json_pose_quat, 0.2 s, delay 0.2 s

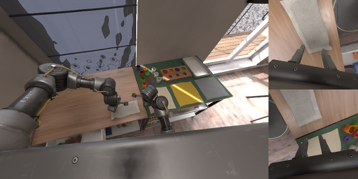R 434 -114 860, 22 3 -97, 97 3 22, 34. L 419 102 831, 13 1 -99, -89 44 -11, 52. Base. Head -6 57. Camera 120 -7 1533, 54 -5 -84, -10 -99 0
{"right": {"position": [0.434, -0.114, 0.860], "rotation": [0.069, 0.691, 0.714, 0.090], "gripper": 0.034}, "left": {"position": [0.419, 0.102, 0.831], "rotation": [0.057, -0.527, 0.847, -0.031], "gripper": 0.052}, "base": [0.000, 0.000, 0.000], "head": [-0.100, 1.000]}

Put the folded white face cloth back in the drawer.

{"right": {"position": [0.430, -0.141, 0.869], "rotation": [0.069, 0.708, 0.696, 0.093]}, "left": {"position": [0.424, 0.085, 0.824], "rotation": [0.044, -0.405, 0.913, -0.016], "gripper": 0.058}}
